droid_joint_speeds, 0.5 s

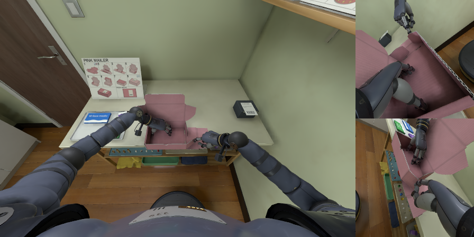R joints 6 43 -32 120 42 -59 -5, 409 -154 829, 1 0 -100, 69 73 1, 0, tips 33 78 95, 29 110 121, 5 40 64, -10 37 59, -22 38 54. L joints 40 32 -56 79 82 -62 -61, 509 104 796, 2 -2 -100, -4 100 -2, 93, tips 15 8 124, 21 -102 125, 5 -98 125, -13 -102 121, -27 -98 106. Torso joints 746. Base. Head 0 52. Camera 122 0 1450, 62 0 -79, 0 -100 0

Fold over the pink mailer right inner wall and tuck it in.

[0.48, -0.22, -0.28, -0.50, 0.45, -0.08, -0.69, 1.00, 0.000, 0.000, 0.000, 0.000, -0.001, 0.002, 0.000, 0.000, 0.000, 0.000, 0.000, 0.000, 0.000, 0.000, 0.000, 0.00, 0.00, 0.00, 0.00, 0.00, 0.00, 0.00, 0.00, 0.000, 0.000, 0.000, 0.000, 0.000, 0.000, -0.002, -0.006, -0.001, 0.000, 0.000, 0.000, 0.000, 0.000, 0.000, 0.000, 0.000, 0.000, 0.000, 0.00, 0.00]
